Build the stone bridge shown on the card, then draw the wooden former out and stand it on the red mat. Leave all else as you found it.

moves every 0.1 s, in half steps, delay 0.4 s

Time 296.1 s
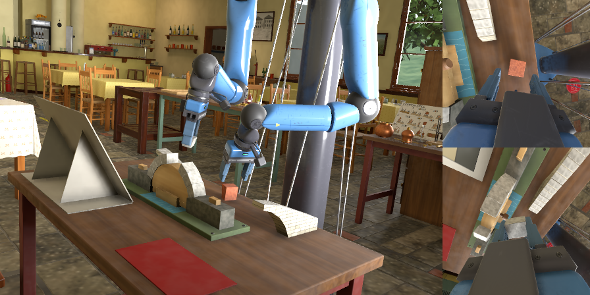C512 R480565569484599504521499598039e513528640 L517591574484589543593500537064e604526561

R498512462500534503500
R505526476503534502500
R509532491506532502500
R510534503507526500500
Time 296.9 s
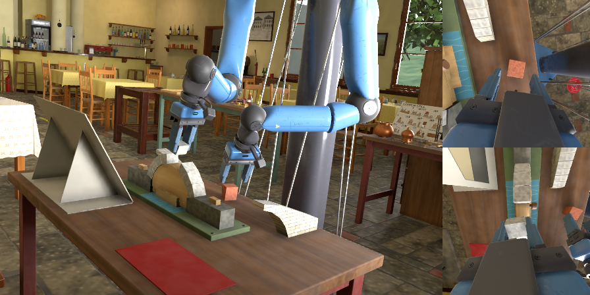C512 R476567546480597515568503573039e507524614 L517592574484589543593500536064e604526561

R502504504502502501500
hold
L500500500
hold
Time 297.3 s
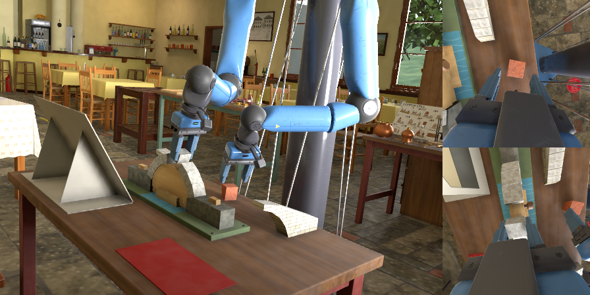C512 R478572548482596520575500566039e507524613 L517592574484589543593500536064e604526561

hold
R500504500502500501500 L497514508
R500510497 L495528514499500502500
R500512497502500501500 L494532515
R501512498 L495528514
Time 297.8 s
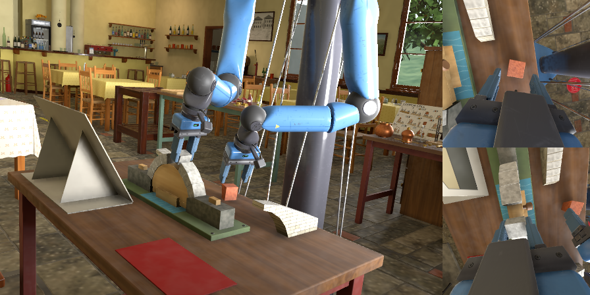C512 R478573548482596521576500565039e507524613 L517592574484589543593500536064e604526561

R501510498 L495522511
R500506500 L497516508
R502504501 L499510504
R502504501 L499506504
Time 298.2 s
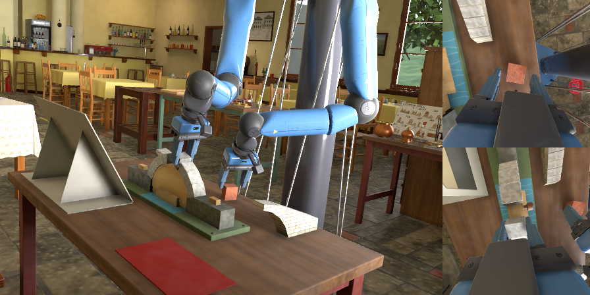C512 R478575548481596522576500565039e507524612 L516598577484589542593500536064e603526560

hold
L500500500
R500498500500502500525 L501500498500500500464
hold
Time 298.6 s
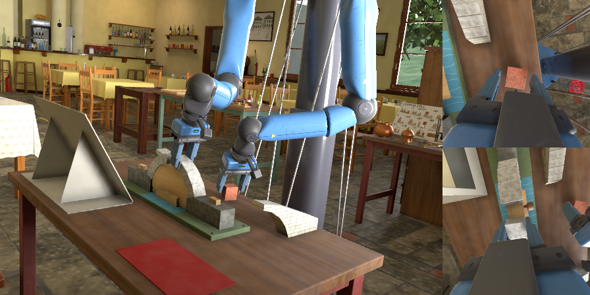C512 R478577548481596522576500565039e507524612 L516601578484589542593500536064e602526559

hold
hold
hold
hold
hold
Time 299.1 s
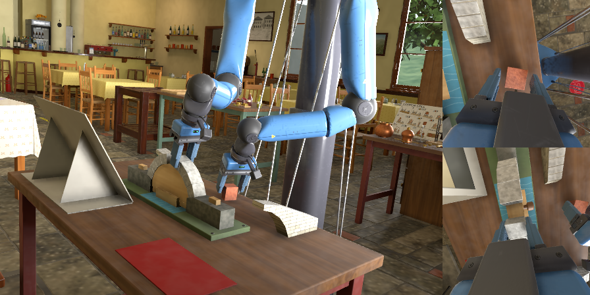C512 R478577548481596523577500564039e507524612 L516602578484589542593500536064e602526559

hold
hold
hold
R504482495
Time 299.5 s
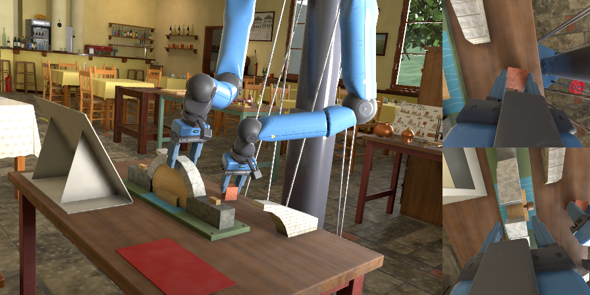C512 R478577548481596523577500564064e507524612 L516602578484589542593500536039e602526559

R506464492
R503460492496496502500
R496460502493494507500 L500498500
R485452528488492513500 L504484498
R477446555486490517500 L510470493
R482454576487490518500 L532468476500496500500
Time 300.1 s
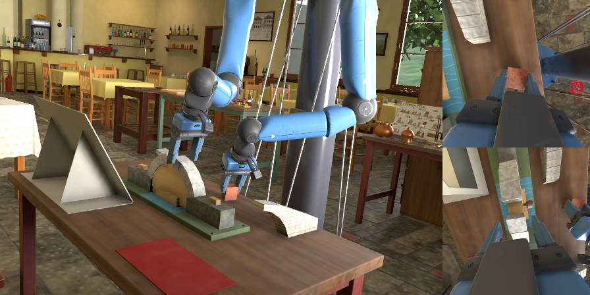C512 R479572546481596522576501565064e507524611 L516602578484589542593500536039e602526559

R494472587493494517500 L556470459500492500500
R511500584503498512500 L573474457500492500500
R523528578513502509500 L575474461500492500500
R515552578518506506500 L553470464500490500500
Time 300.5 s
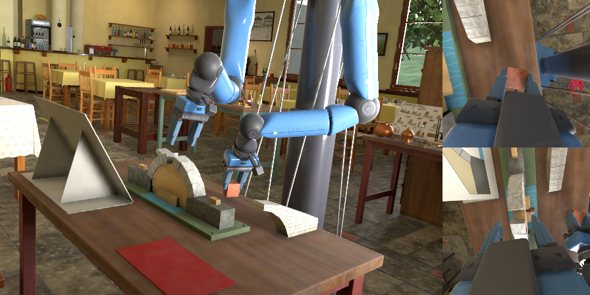C512 R476561554470595511571514569064e509526621 L517598577483589542593500536039e604526559

R504568580520508502500 L522466466502488501500
R496572581521508498500 L480458463500488500500
R491570577520508497500 L443450459500490500500
R492560569517508497500 L419448459500490500500
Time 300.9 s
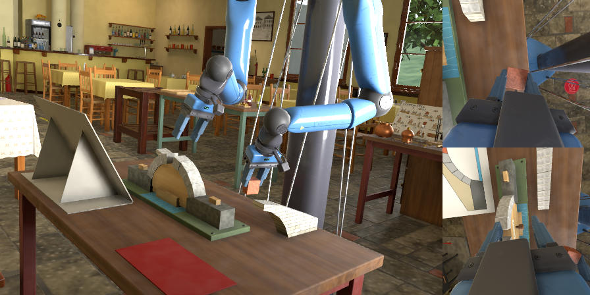C512 R478563572462591514569518570064e513528639 L533591568480589541591500542039e616521569

R495546555514506495500 L411446463500490500500
R499532539510504497500 L409444469500492500500
R500520524506502499500 L409442476500492500500
R500512517504500498500 L408440483500492500500
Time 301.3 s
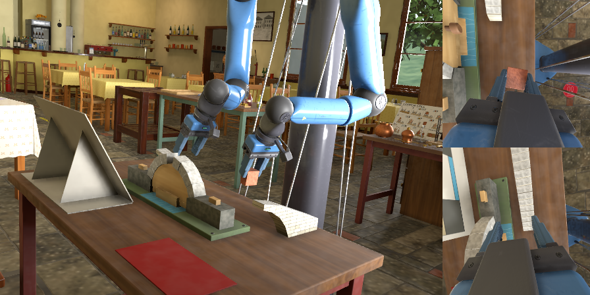C512 R477579590464588530573507568064e516528649 L526582559476589540587501550039e613522573

R499508512 L408438491500492500500
R501504506 L407438495500492500500
R500500503500502500500 L408440498500492500500
L414452502500492500500
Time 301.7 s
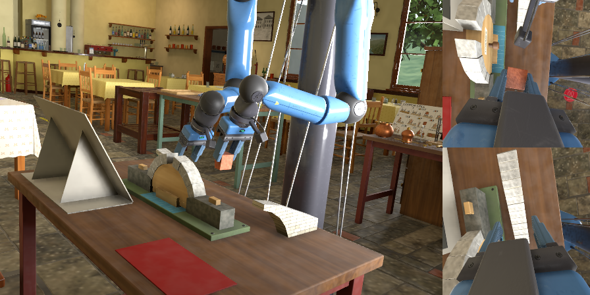C512 R477585598467587537575501566064e517527653 L506569553474589538583500556039e596527563

L424470507502492501500
L441498507502492501500
L461522506
L482532504
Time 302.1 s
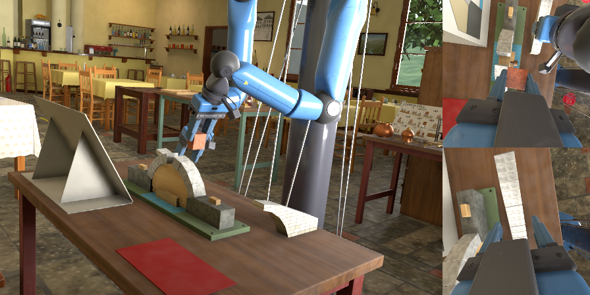C512 R477586599468587537576500565064e517527654 L485556552472589536579500561039e576528555

L497528500
L503520500
L503514500
hold
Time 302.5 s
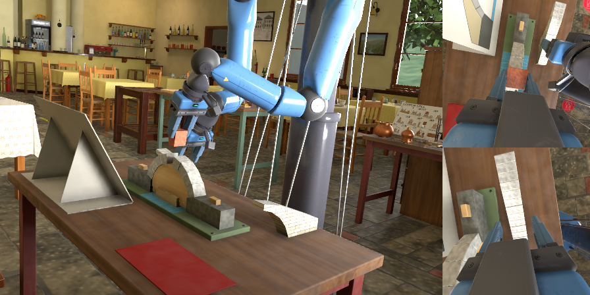C512 R477586599468587537576500565064e517527654 L473558554471589535577500564039e565526553

R500500500
hold
hold
R495514506 L500508500
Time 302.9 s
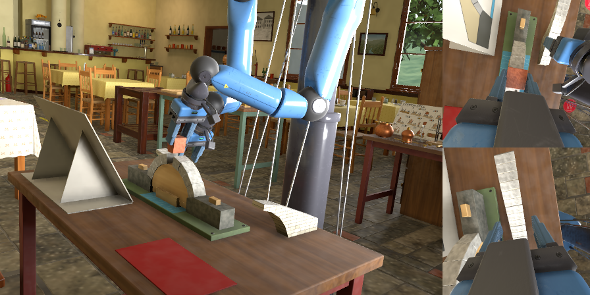C512 R477586599468587537576500565064e517527654 L474562553470589535577500564039e566527553

R489530512 L502516501
R486540517502498501500 L502520501
R483544520 L500520500500498503500
R484540518500500500500 L500518500
R487534515 L500516500500500500500
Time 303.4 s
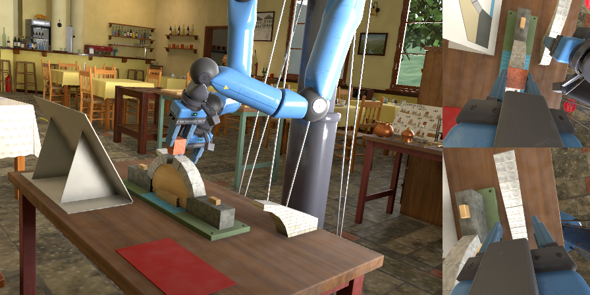C512 R476589600468587538576500565064e517527654 L474563553471589535577500564039e566527553

R490526510 L500514500
R494518508 L500512500
R496510505 L500508500
R496506505 L502504501
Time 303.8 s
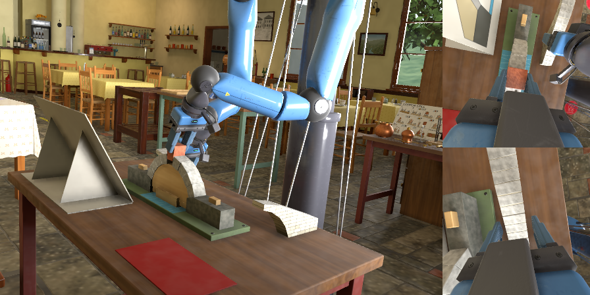C512 R473598604467587538575499566064e519527654 L474568554469588535576501565039e568527553

L502502501
hold
hold
R500500500500500500464 L500500500500500500525
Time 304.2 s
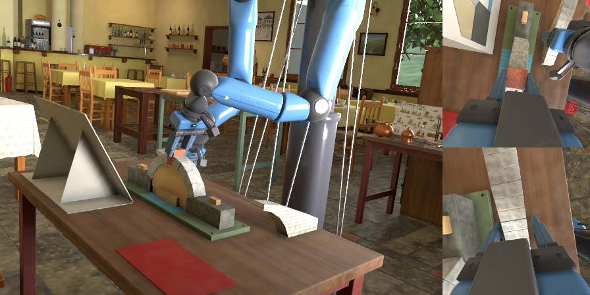C512 R471601605467587538575500566064e519527654 L473570553470589535576500565039e568527553

hold
hold
hold
hold
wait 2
